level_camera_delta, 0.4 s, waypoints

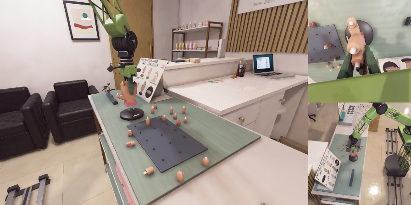R -134 217 692, 0 100 0, -59 0 81, 28. Base. Camera 362, -1 37 93, 100 3 0

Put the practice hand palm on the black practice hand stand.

R501509499500500500472 B500500500
